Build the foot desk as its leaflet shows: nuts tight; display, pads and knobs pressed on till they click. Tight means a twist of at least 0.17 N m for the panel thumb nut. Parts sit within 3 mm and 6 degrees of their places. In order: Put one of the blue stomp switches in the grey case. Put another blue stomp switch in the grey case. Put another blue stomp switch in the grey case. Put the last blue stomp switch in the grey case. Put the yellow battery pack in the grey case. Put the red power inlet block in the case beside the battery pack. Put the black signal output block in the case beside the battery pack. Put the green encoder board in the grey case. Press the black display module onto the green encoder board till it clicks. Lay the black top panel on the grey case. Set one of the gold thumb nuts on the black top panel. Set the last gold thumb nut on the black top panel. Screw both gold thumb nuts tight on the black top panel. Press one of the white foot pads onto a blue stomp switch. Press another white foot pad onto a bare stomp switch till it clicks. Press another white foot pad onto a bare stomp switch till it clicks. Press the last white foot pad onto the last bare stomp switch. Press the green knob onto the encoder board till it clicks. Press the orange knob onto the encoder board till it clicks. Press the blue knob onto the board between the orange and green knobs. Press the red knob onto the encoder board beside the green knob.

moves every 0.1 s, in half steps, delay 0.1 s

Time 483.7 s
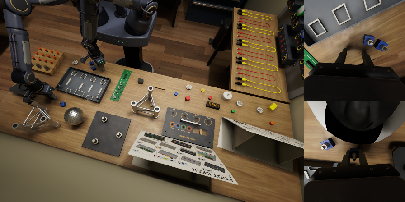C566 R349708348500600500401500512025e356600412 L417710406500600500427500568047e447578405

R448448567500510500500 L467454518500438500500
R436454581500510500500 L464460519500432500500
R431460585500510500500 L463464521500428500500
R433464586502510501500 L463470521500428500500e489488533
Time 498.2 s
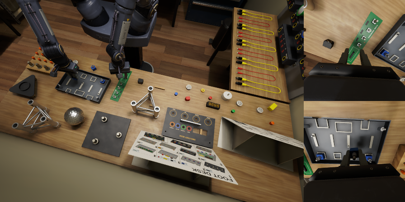C566 R387697381500600499403500524025e373572421 L465696374500600499402500481035e489566396

R523520552501514498500 L615514496500460500500
R511526529502508501500 L609514494500460500500
R504522514 L600514497501464498500
R502512505500502500500 L588510499501470498500
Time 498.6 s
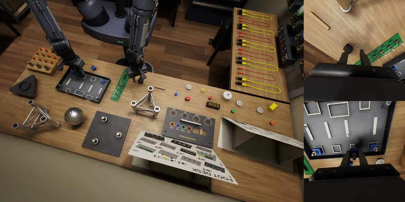C566 R390702388500600500405499531025e378572419 L488699373500600500411500455035e501566395

L567506499500476500500
L547504499498484499500
L528502500498490499500
L513500501
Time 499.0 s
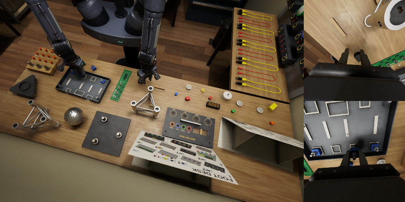C566 R390702388500600500405500532025e378572419 L499701372500600500417500444035e507567395

L503500502500498500500
hold
hold
hold
hold
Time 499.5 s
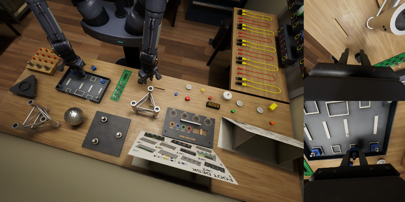C566 R390702388500600500405500532025e378572419 L499701372500600500418500443035e508567395

hold
L499498502
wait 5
R499512502
R499524502498500499500
R499528502
R499524502
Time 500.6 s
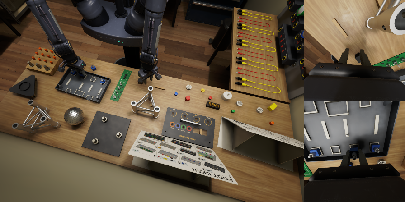C566 R390706388500600500405500532025e378575416 L499701372500600500418500443035e508567395

R499518502
R499514502
R499512502
R499510502
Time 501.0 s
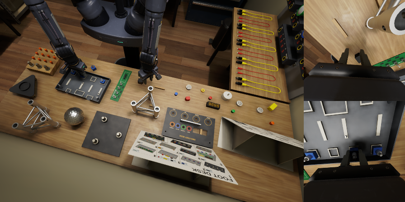C566 R390709388500600500405500532025e379577414 L499701372500600500418500443035e508567395

R501506503
R501502503
hold
hold
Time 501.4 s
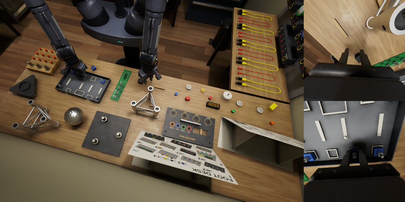C566 R390711388500600500405500532025e379578413 L499701372500600500418500443035e508567395

R499500502500500500510
hold
hold
hold
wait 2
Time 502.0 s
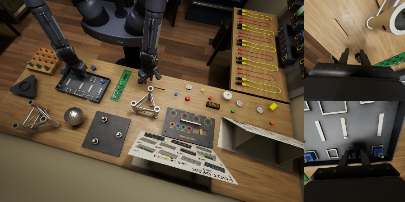C566 R390711388500600500405500532035e379579413 L499701372500600500418500443035e508567395

R501488503
R501468503
R503444504
R504424505500504500500
R514424519500518500500
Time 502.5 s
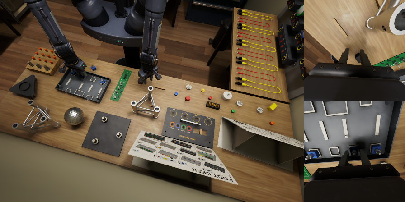C566 R390703389500600500405500532035e378571420 L499701372500600500418500443035e508567395

R533444544500538500500
R546470558500552500500
R549490560500554500500
R541500553502548501500
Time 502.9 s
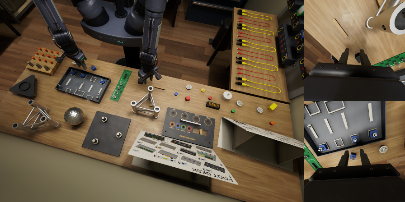C566 R397693397500600499418501557035e387562427 L499701372500600500418500443035e508567395

R533504544502538501500
R522502531500528500500
R513500519500516500500
R506500510500508500500
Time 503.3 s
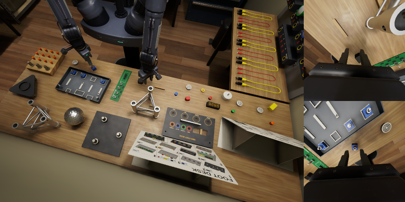C566 R404694405500600500435500576035e395561428 L499701372500600500418500443035e508567395

R502500505
hold
hold
hold
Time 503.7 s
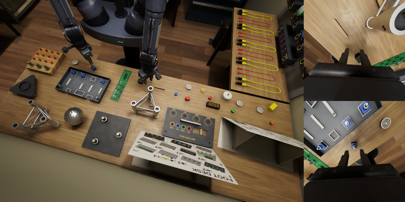C566 R404694405500600500436500577035e396561428 L499701372500600500418500443035e508567395

hold
R501518503501500498512
R501538503501498498500
R499558502
R499568502
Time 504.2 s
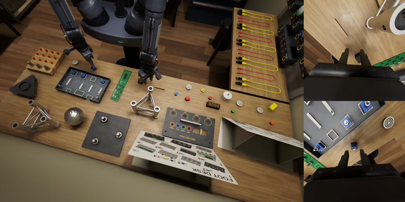C566 R404699405500600501435500576035e396563424 L499701372500600500418500443035e508567395

R499560502498498499500
R501544503
R501526503
R499516502
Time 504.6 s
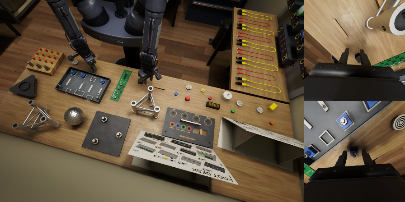C566 R404711405501600500435500576047e400573414 L499701372500600500418500443035e508567395

R500506500
R499502502
hold
hold
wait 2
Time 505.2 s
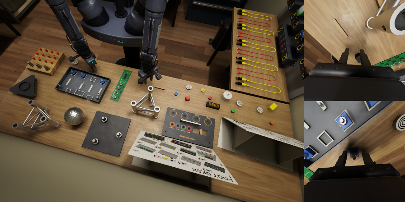C566 R404712405501600500435500576047e401576413 L499701372500600500418500443035e508567395

R499498502500500500460
R499498502500500500460
R499500502500500500460
hold
R501500503500500500466
hold
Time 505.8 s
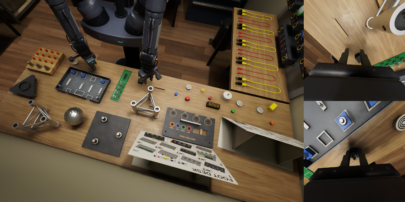C566 R404712405501600500435500576025e401576413 L499701372500600500418500443035e508567395

R500494500
R499474497500496500500
R501450489500490500500
R506434464500474500500e457454540
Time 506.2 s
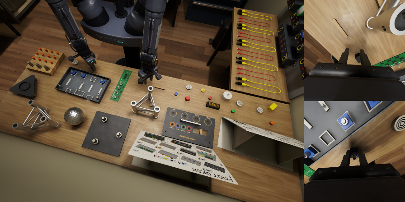C566 R404709405501600500433500574025e400574414 L499701372500600500418500443035e508567395

R508432440500458500500
R507452422500446500500
R509478418500444500500
R510506430500452500500
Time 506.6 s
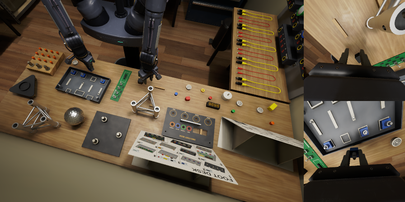C566 R406697390500600501411500546025e389568419 L499701372500600500418500443035e508567395

R507522451500466500500
R504524477498482499500
R502516492
R500508500
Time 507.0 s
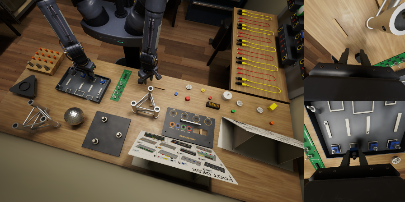C566 R407702383501600501405500531025e388574415 L499701372500600500418500443035e508567395

hold
hold
hold
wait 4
R499512502
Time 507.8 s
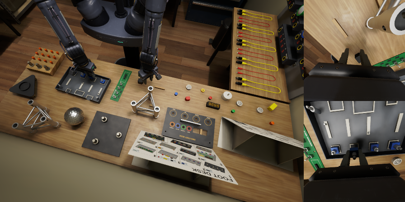C566 R407702383500600500405500532025e388574414 L499701372500600500418500443035e508567395

R499524502
R498528503
R499524502
R499518502
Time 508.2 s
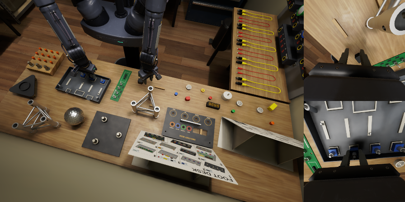C566 R407707383500600500405500532025e389578411 L499701372500600500418500443035e508567395

R499514502
R499512502
R501512503
hold
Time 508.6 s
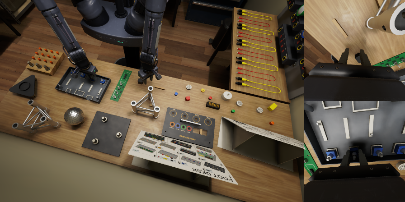C566 R407710383500600500405500532025e390580410 L499701372500600500418500443035e508567395

hold
R499500502
hold
R499500502500500500510 L499498502500500500515
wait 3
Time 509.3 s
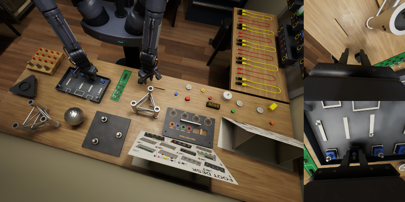C566 R407711383500600500405500532030e390580410 L499701372500600500418500443049e508567395

hold
hold
R499494502 L503496502
R499476502 L522488498
R501452503498502499500 L548480492
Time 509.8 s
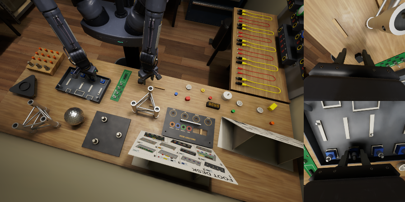C566 R407710383500600500405500532035e390579410 L500701372500600500418500443050e509567396

R503424502 L579478487
R512412500500508500500 L601484483
R540418490500524500500 L616490478
R573432481500544500500e543472522 L626494476e580518524
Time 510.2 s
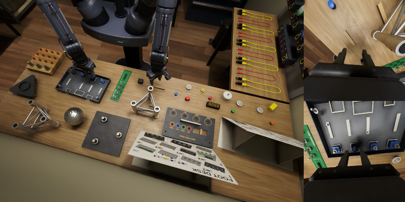C566 R409695382501600500407501536035e389569419 L517697369500600500418500443050e523567401

R595450473502556501500 L628496476
R603462471502560501500 L630496477
R601466472500560500500 L623496477
R600466473498562499500 L622494479
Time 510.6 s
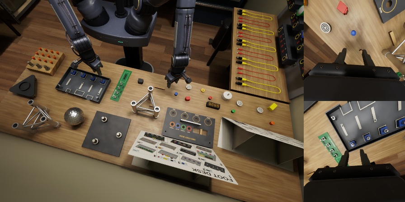C566 R428685376500600500428500569035e404567421 L544696363500600500418500443050e538572405

R601464472498562499500 L625494478
R598466472500560500500 L625494478
R595468473500558500500 L626496476
R584472476500552500500 L624494475
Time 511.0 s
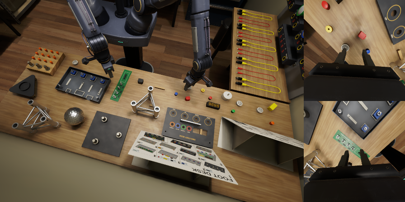C566 R449678370500600500464500593035e420569422 L570696358500600500418500443050e548580406

R567478483498540499500 L613494479
R551482487498530499500 L602494482
R532488493498520499500 L581496486
R515492497500512500500 L560496490
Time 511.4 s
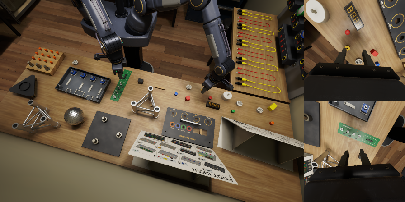C566 R463674366500600500491500600035e429572423 L593695353500600500418500443050e555592404

R505496498 L541496496
L522498498
L509498500
R498498503
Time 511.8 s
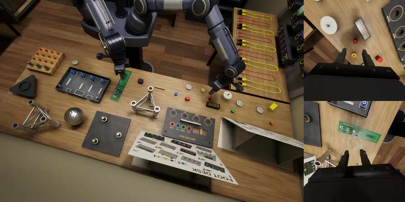C566 R464673365500600500494500600035e430573423 L600695352500600500418500443050e557596404

hold
hold
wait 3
R496498503 L497496501
hold
